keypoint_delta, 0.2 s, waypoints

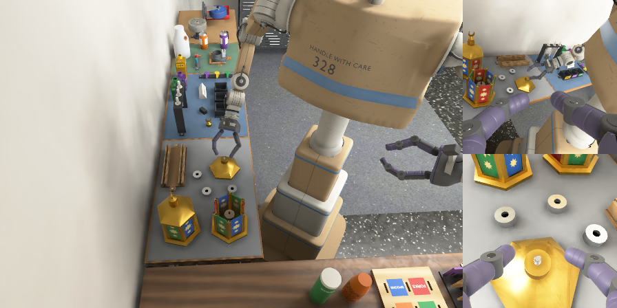R -34 974 821, -21 64 -74, -97 -1 26, 47, tips 0 -32 146, 0 32 146. L 378 560 467, -73 35 58, 45 -39 80, 20, tips 0 18 146, 0 -18 146. Base. Camera 1074, 0 77 64, 100 0 0

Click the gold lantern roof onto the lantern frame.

R501510499493500501505500498t500505500i500495500 L500500500498502497502498504t500501500i500499500
